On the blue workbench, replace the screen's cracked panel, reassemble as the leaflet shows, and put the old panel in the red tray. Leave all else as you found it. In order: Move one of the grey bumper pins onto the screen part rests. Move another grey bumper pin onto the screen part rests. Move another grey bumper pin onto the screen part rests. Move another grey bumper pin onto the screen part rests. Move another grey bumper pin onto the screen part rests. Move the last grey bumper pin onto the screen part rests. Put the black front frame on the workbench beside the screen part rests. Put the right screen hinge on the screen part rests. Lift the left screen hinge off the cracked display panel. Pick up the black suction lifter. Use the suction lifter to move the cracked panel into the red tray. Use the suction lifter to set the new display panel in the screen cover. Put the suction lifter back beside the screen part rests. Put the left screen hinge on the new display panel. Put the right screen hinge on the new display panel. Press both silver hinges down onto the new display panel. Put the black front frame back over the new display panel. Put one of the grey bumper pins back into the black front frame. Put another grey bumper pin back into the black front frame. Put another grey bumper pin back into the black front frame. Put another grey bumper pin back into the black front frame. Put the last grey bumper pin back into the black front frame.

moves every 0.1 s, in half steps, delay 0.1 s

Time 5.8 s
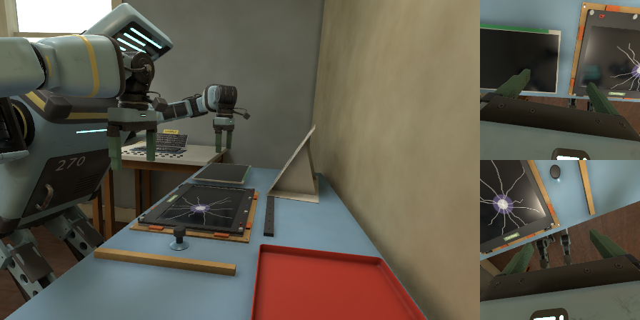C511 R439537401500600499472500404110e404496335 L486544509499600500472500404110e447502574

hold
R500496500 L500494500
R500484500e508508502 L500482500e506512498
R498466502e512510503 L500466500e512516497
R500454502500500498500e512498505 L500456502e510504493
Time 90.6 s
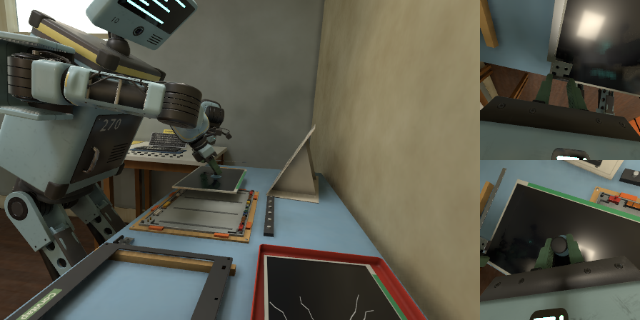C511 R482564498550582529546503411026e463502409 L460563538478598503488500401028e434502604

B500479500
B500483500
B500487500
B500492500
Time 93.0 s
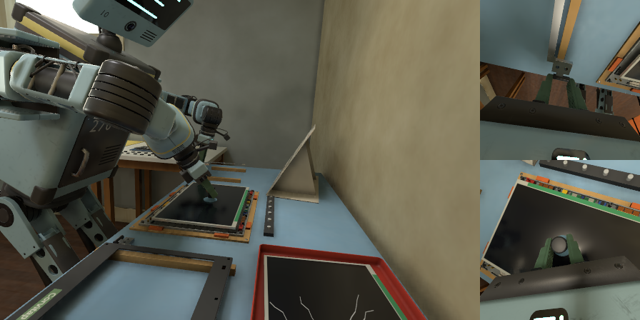C511 R483569448550581529546504411026e453500359 L459563530478598503488500401028e433502596

hold
R500504502500498500500
R501510504
R498514502
R498510500
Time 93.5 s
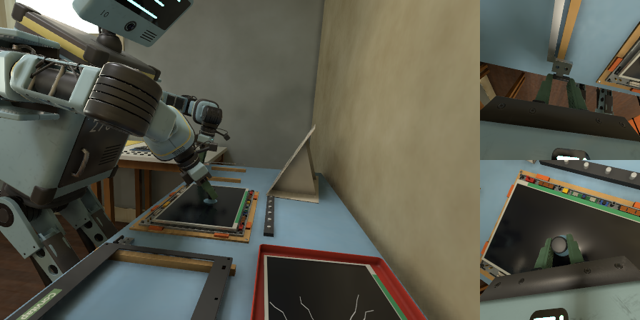C511 R483571448550582529546503411026e453502359 L459563530478598503488500401028e433502596

R500504498507500505500
R502496498516500509500
R501492496523500513500
R500490498528500514500
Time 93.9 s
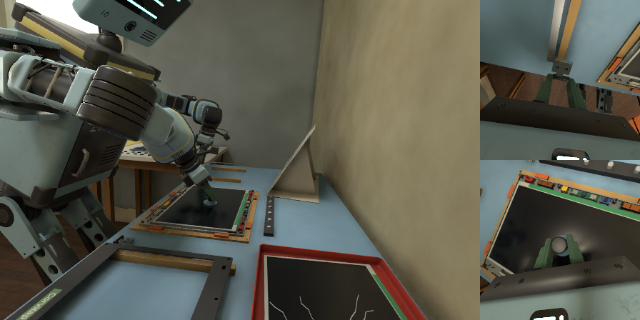C511 R483572448547581534546511412027e452503357 L459563530478598502488500401028e433502596

R500490498530500516500
R500492498532500515500e473502461
R503494493528502514500
R503496495521500510500
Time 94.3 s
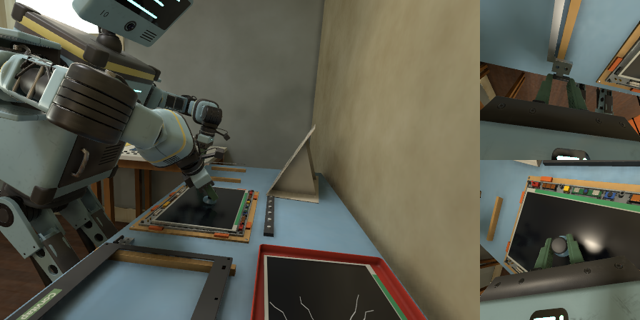C511 R483570447539577551543534416026e447503349 L459563530478598502488500401028e433502596

R502498498511500506500
hold
hold
hold
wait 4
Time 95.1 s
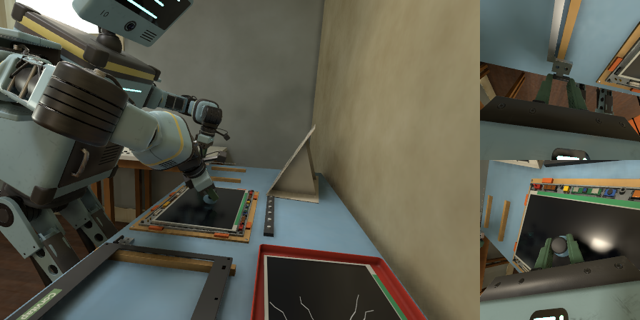C511 R483569446536574556542541419026e444504346 L459563530478598503488500401028e433502596

R500500498
hold
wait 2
R500500502491500496500
R498500502481500490500
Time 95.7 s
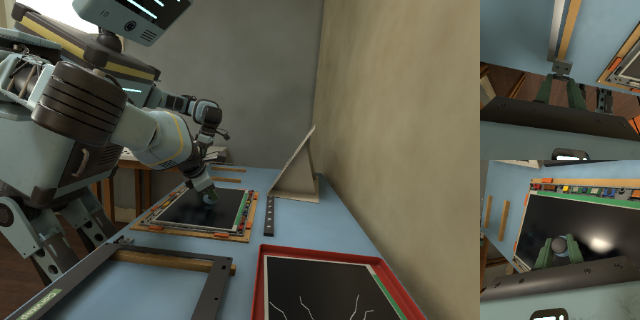C511 R483570446536575556542540419026e445504346 L459563530478598503488500401028e433502596

R497502505475498487500
R495504505470498486500
R497504505468498485500
R497504503470500484500e530488545
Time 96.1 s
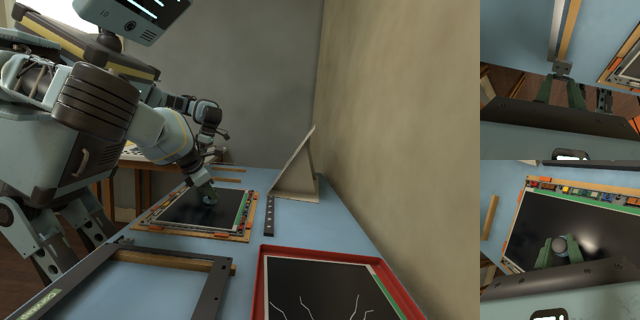C511 R483570447542580543545523414026e448503351 L459563530478598503488500401028e433502596

R498508502479500488500
R498514502490500494500
R500512500
hold
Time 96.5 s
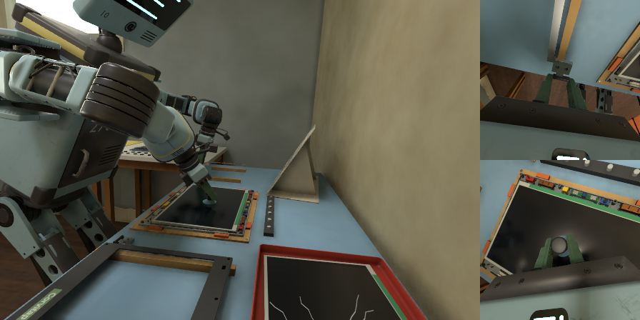C511 R483571448549582531547506412026e453502358 L459563530478598502488500401028e433502596

R500498498
R500490498
R500482500
R500478500
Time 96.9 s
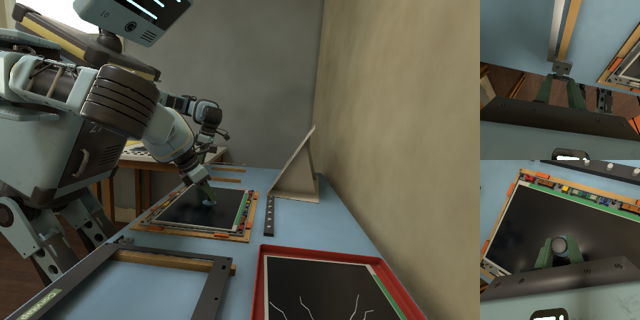C511 R482571448549582531547506412026e452502358 L459563530478598502488500401028e433502596

R500484500
hold
R500496502500500500500
hold
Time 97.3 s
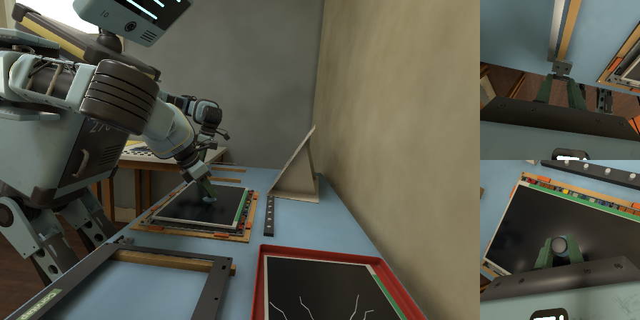C511 R483569448549582531547506412026e453500358 L459563530478598502488500401028e433502596

hold
hold
R498502500502500498500
R498508502501502496500
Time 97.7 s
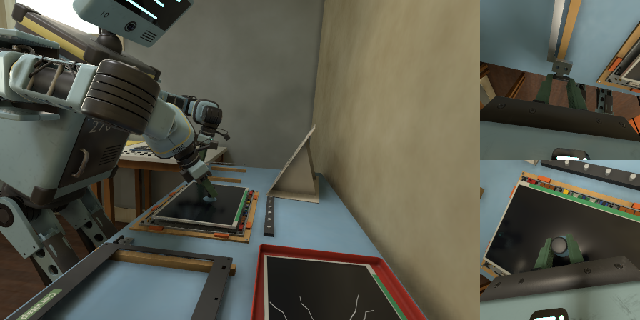C511 R483569448549582531547505412026e453500358 L459563530478598502488500401028e433502596

R498514500
R500514500
R500506498509500502500e494502489
R500496498516500507500
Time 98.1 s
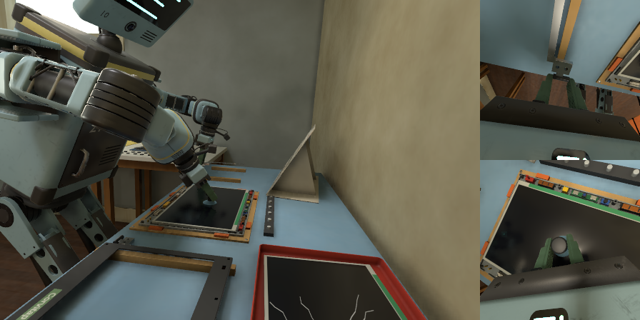C511 R483572448550581531546505411026e452504358 L459563530478598502488500401028e433502596

R500492498523500513500
R501490496528500514500
R501492496532500515500
R501492496532500515500
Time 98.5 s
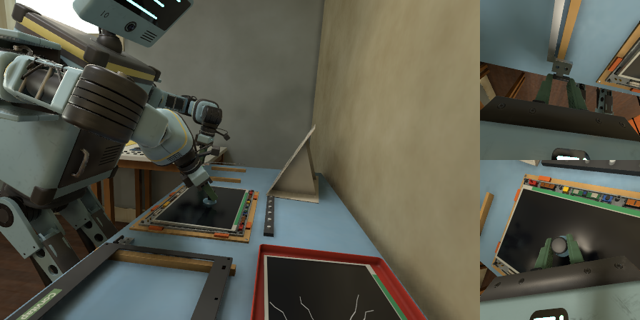C511 R483570447544578545545525414027e448504350 L459563530478598502488500401028e433502596

R501494496528500514500
R503494495521500512500
hold
hold
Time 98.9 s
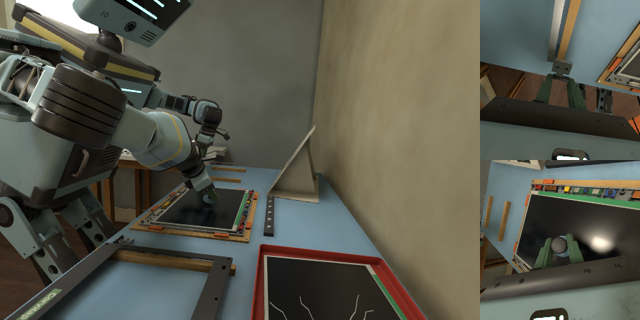C511 R483569446537573557542541419027e444504345 L459563530478598502488500401028e433502596

R498500502500500500500
hold
R500500500
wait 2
R498486492
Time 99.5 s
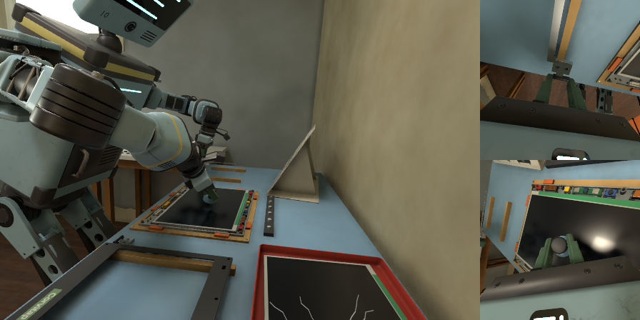C511 R483569447537573557542542419027e444504345 L459563530478598503488500401028e433502596

R496474482500504500500
R496480474496518501500
R495494468493530504500e490508490
R496502462491536504500e490510492
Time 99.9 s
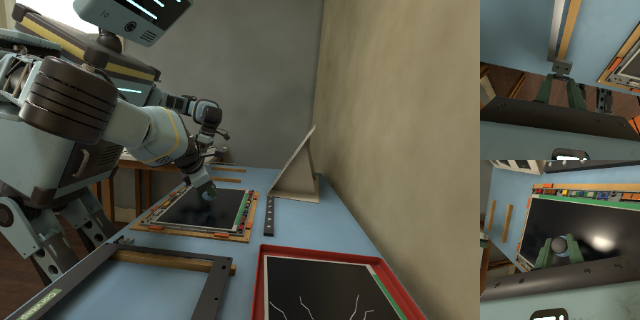C511 R483566443540574554537541417027e442503342 L459563530478598502488500401028e433502596

R494502454491536504500e487510488
R493502450491536504500e487510488
R491504451490536502500e490510492
R494502452490536502500
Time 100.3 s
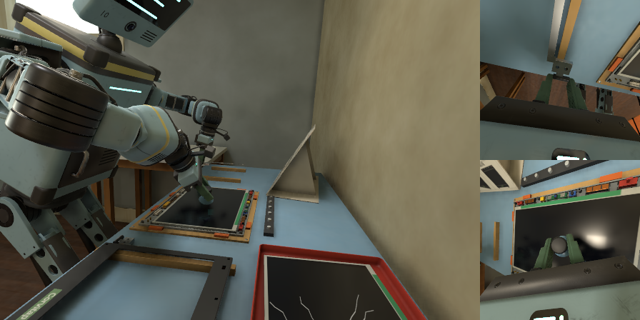C511 R481566433551579535510535407027e439506340 L459563530478598502488500401028e433502596

R491502451491534504500
R491502451491534504500
R491502451490536502500
R491502451490536502500e500504500
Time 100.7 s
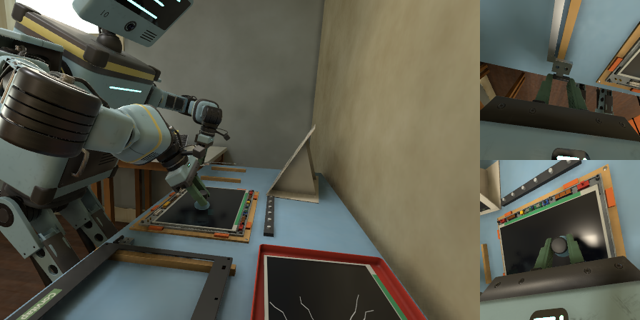C511 R479566422556581516484529406027e437507339 L459563530478598502488500401028e433502596

R489502451491536504500e502500502
R489502451491536504500e502500502
R489502451491536504500e502500502
R489502451491536504500
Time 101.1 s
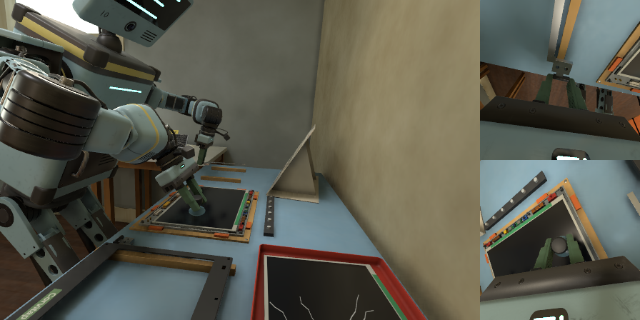C511 R477566411556583495459523412027e437508339 L459563530478598502488500401028e433502596

R487502450491536504500
R487502450490534502500
R487500450490534502500
R487500452491536504500
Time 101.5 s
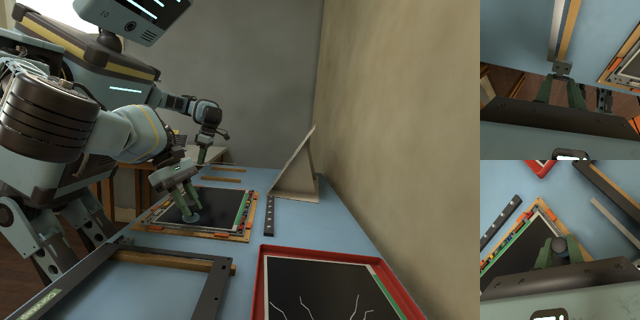C511 R474567402551584479439517422027e437509339 L459563530478598502488500401028e433502596

R487500452491536504500e500502500
R488502454490536502500
R486502454490536502500
R487514460493530504500
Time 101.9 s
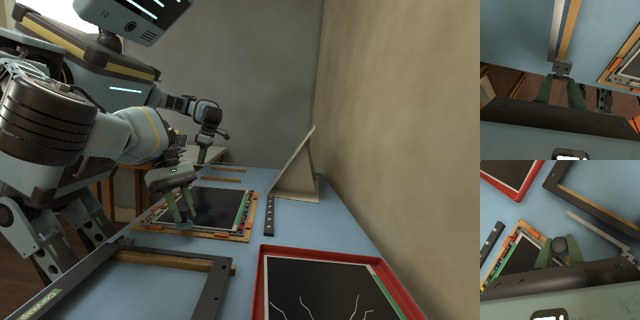C511 R472567391541583461421511440027e436510338 L459563530478598502488500401028e433502596

R491528469495522503500
R496538482e497514503
R499540494e499512504
R500526500500500500500
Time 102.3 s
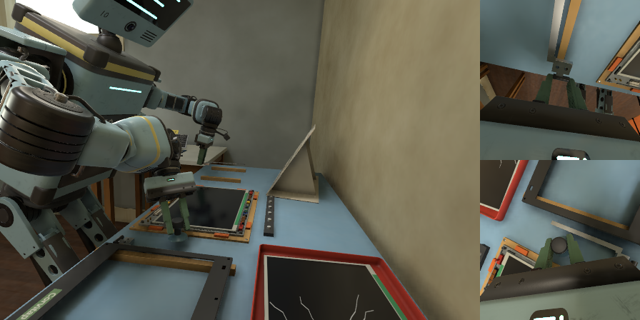C511 R470573385532581451412507454027e435513339 L459563530478598503488500401028e433502596

hold
hold
hold
R500500500500500500521
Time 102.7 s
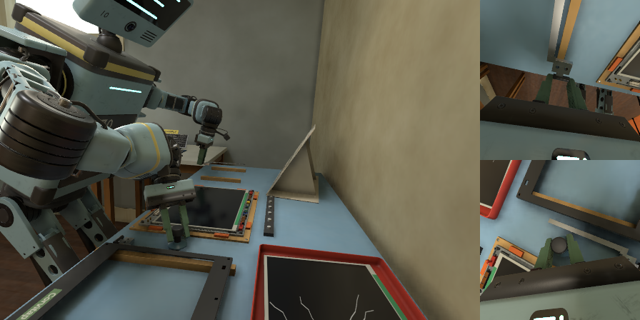C511 R470575385532581451411507454027e435514339 L459563530478598502488500401028e433502596

hold
hold
hold
R495490505 L497500488
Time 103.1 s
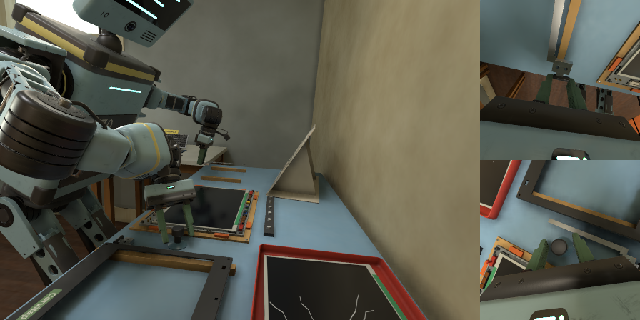C511 R470575385532581451411507454048e435514339 L459563530478598503488500401028e433502596

R489472517 L495502466
R480460523502498502500 L489506441
R470456523503494503500 L483510416
R469464515504488509495 L482510400
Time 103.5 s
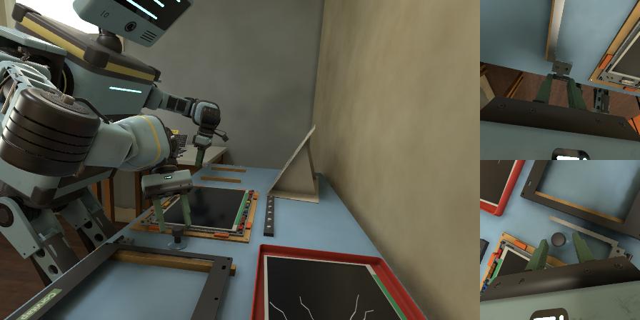C511 R466569388532582452412507453048e436513340 L457564521478598503488500401028e438505592

R473482506510480516500 L481510394
R477496497513476522500e472474465 L481510396500502500500e576536416
R474502491513472524500 L481512396
R473504490513472522500 L485518415
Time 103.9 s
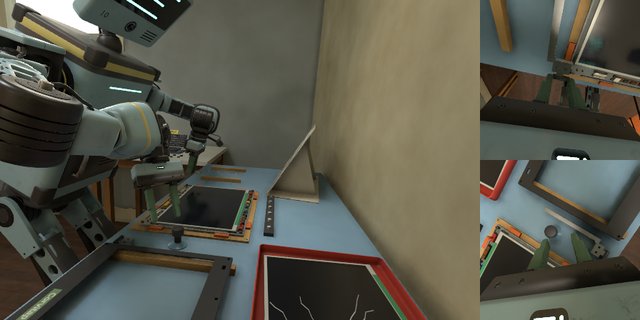C511 R461566389528589463420500440043e433509336 L453566499478598504487501401028e455514576

R471506490513472522500 L489534449
R472504492513472522500 L495534479
R472504494513472522500
R474504493513472522500
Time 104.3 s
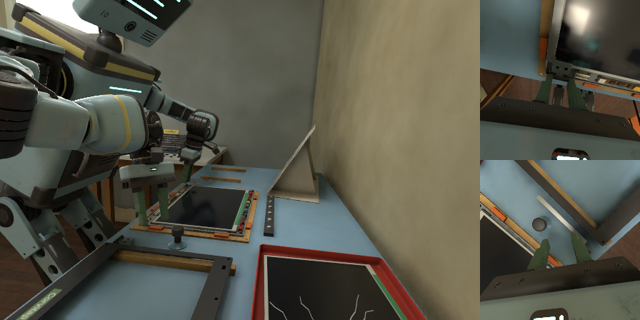C511 R454567387519595477435494424043e424506328 L451572489478598503487501401028e461521564

R474506493513472524500 L502500500500500498500
R474508493511474522500
R471510496511474522500
R467512499513472524500
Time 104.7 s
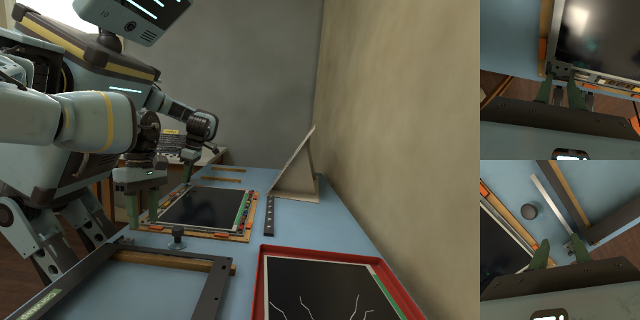C511 R449568386506599488453492412043e417504323 L451572489479598503487500401028e461521564

R467514501513472524500
R470516503513472522500
R470518503513472522500e493498497
R472516504513474520500
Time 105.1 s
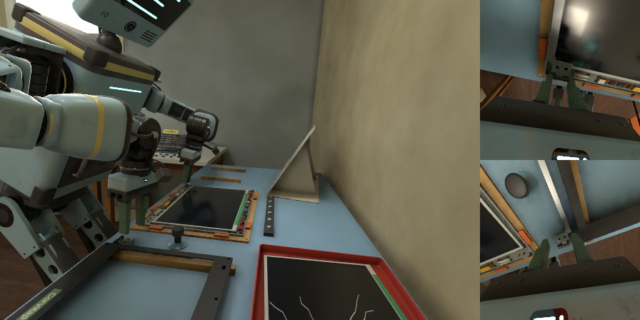C511 R442572386490600498474495404043e412504321 L451572489479598503487500401028e461521564

R478514503510478516500
R484510503507486513500
hold
R500500500500498502500
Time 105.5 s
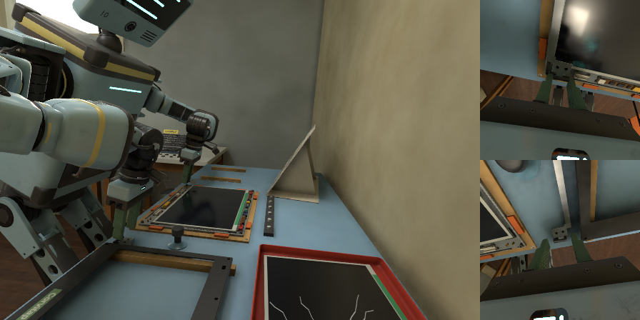C511 R438574387479598502487500401043e412504321 L451572489479598503487500401028e461521564

hold
R500500500
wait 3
R490504502
R479510505
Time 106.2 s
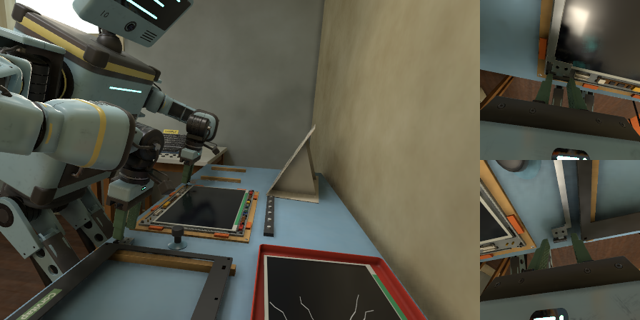C511 R438574387479598502488499401043e412504321 L451572489479598503487500401028e461521564

R475518506
R477520505
R484520501
R494520499
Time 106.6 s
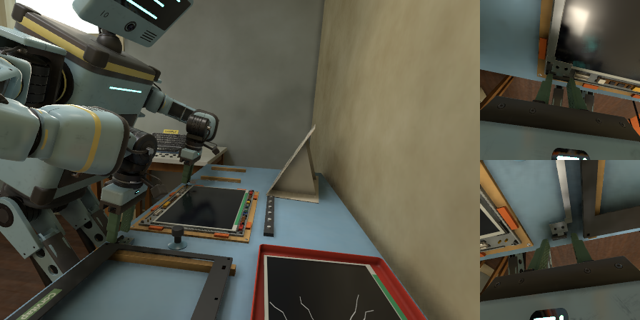C511 R433578388479598502488499401043e411506321 L451572489479598503487500401028e461521564

R500514500
hold
hold
R500500500500500498460
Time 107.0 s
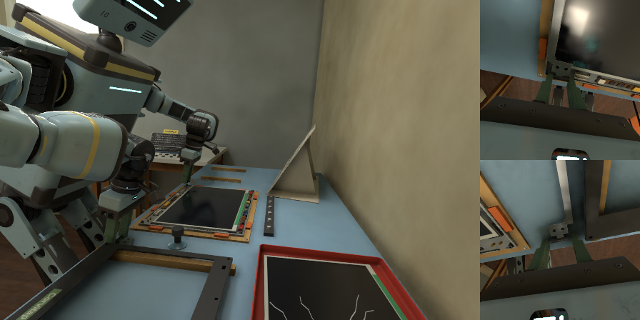C511 R432580388479598502488499401043e411507321 L451572489479598503487500401028e461521564

R500500500500500500460
R500500500500500500463
hold
hold
